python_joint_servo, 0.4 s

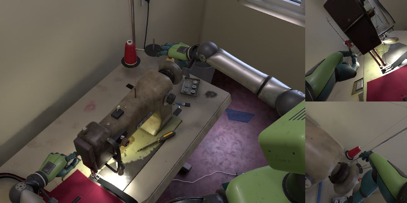R joints 73 0 -64 45 52 -43 -4, 775 77 1000, 31 4 -95, 70 67 25, 96, tips 15 -26 114, 21 121 115, 4 121 116, -12 122 112, -28 118 91. L joints 6 38 27 59 102 -80 -90, 483 519 830, 42 -38 -82, -62 54 -57, 0, tips 33 -78 95, 31 -110 121, 6 -40 64, -10 -37 59, -22 -37 54. Camera -173 336 1908, 64 -12 -76, -18 -98 1
right.servo_j([1.267, 0.001, -1.112, 0.783, 0.906, -0.747, -0.073])
right.gripper.move(0.096)
right.move_thumb(0.015, -0.026, 0.114)
right.move_index(0.021, 0.121, 0.115)
right.move_middle(0.004, 0.121, 0.116)
right.move_ring(-0.012, 0.122, 0.112)
right.move_little(-0.028, 0.118, 0.091)
left.servo_j([0.109, 0.663, 0.476, 1.035, 1.775, -1.389, -1.579])
left.gripper.move(0.000)
left.move_thumb(0.033, -0.078, 0.095)
left.move_index(0.031, -0.110, 0.121)
left.move_middle(0.006, -0.040, 0.064)
left.move_ring(-0.010, -0.037, 0.059)
left.move_little(-0.022, -0.037, 0.054)

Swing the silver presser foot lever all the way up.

right.move_thumb(0.015, -0.028, 0.114)
right.move_little(-0.028, 0.119, 0.090)
left.servo_j([0.109, 0.618, 0.551, 1.027, 1.836, -1.322, -1.594])
left.move_thumb(0.033, -0.078, 0.094)
left.move_index(0.028, -0.110, 0.121)
left.move_ring(-0.009, -0.037, 0.059)
left.move_little(-0.022, -0.037, 0.055)
